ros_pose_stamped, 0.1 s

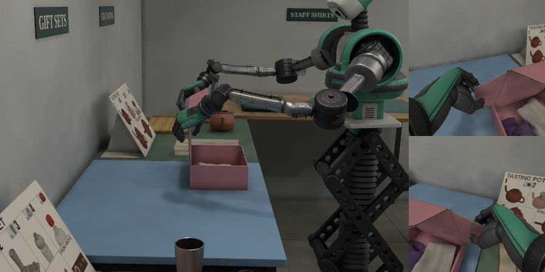R 628 -194 228, -3 57 -82, 100 4 -1, 22, tips 15 28 124, 21 65 126, 4 66 125, -13 66 122, -28 68 109. L 616 208 223, 2 -57 -82, -100 -4 1, 25, tips 16 -26 124, 21 -67 125, 4 -65 125, -12 -65 122, -28 -67 109. Base. Camera 542 1999 644, 1 -97 -23, -100 -1 2
right_pose: {position: {x: 0.6283, y: -0.1937, z: 0.2282}, orientation: {x: -0.664, y: -0.685, z: -0.205, w: 0.220}}
right_gripper: {position: 0.0224}
right_thumb: {thumb_x: 0.0152, thumb_y: 0.0281, thumb_z: 0.1244}
right_index: {index_x: 0.0208, index_y: 0.0646, index_z: 0.1256}
right_middle: {middle_x: 0.0040, middle_y: 0.0663, middle_z: 0.1253}
right_ring: {ring_x: -0.0125, ring_y: 0.0656, ring_z: 0.1216}
right_little: {little_x: -0.0276, little_y: 0.0680, little_z: 0.1094}
left_pose: {position: {x: 0.6164, y: 0.2084, z: 0.2226}, orientation: {x: 0.690, y: -0.661, z: 0.212, w: 0.208}}
left_gripper: {position: 0.0249}
left_thumb: {thumb_x: 0.0155, thumb_y: -0.0261, thumb_z: 0.1240}
left_index: {index_x: 0.0210, index_y: -0.0671, index_z: 0.1250}
left_middle: {middle_x: 0.0038, middle_y: -0.0649, middle_z: 0.1252}
left_ring: {ring_x: -0.0125, ring_y: -0.0650, ring_z: 0.1219}
left_little: {little_x: -0.0281, little_y: -0.0671, little_z: 0.1095}
base: {forward: 0.0000, left: 0.0000, turn_left: 0.000}

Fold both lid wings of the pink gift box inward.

right_pose: {position: {x: 0.6278, y: -0.1925, z: 0.2278}, orientation: {x: -0.664, y: -0.685, z: -0.206, w: 0.220}}
right_gripper: {position: 0.0142}
right_thumb: {thumb_x: 0.0152, thumb_y: 0.0321, thumb_z: 0.1244}
right_index: {index_x: 0.0208, index_y: 0.0586, index_z: 0.1256}
right_middle: {middle_x: 0.0040, middle_y: 0.0613, middle_z: 0.1253}
right_ring: {ring_x: -0.0125, ring_y: 0.0606, ring_z: 0.1216}
right_little: {little_x: -0.0276, little_y: 0.0630, little_z: 0.1094}
left_pose: {position: {x: 0.6166, y: 0.2074, z: 0.2212}, orientation: {x: 0.689, y: -0.661, z: 0.212, w: 0.207}}
left_gripper: {position: 0.0185}
left_thumb: {thumb_x: 0.0145, thumb_y: -0.0283, thumb_z: 0.1240}
left_index: {index_x: 0.0210, index_y: -0.0631, index_z: 0.1249}
left_middle: {middle_x: 0.0038, middle_y: -0.0599, middle_z: 0.1252}
left_ring: {ring_x: -0.0125, ring_y: -0.0590, ring_z: 0.1219}
left_little: {little_x: -0.0271, little_y: -0.0611, little_z: 0.1095}
base: {forward: 0.0000, left: 0.0001, turn_left: 0.000}
